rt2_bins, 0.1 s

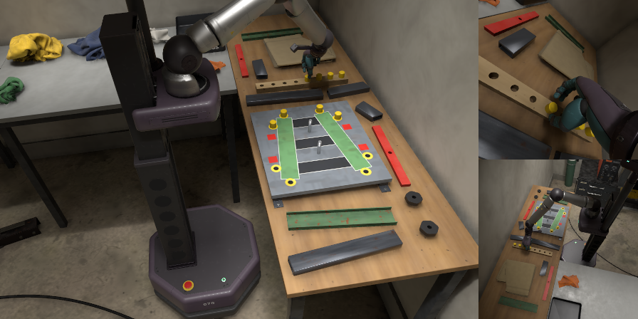R 561 346 904, 0 0 -100, 4 100 0, 37, tips 15 21 124, 24 73 125, 7 73 125, -10 40 66, -22 39 59. Base. Camera 104 -1042 1804, 7 71 -70, 99 -15 -6

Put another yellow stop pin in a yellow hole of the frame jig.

0 128 128 125 128 128 128 158 128 128 128 128 128 128 128 128 128 128 128 128 128 128 128 128 128 128
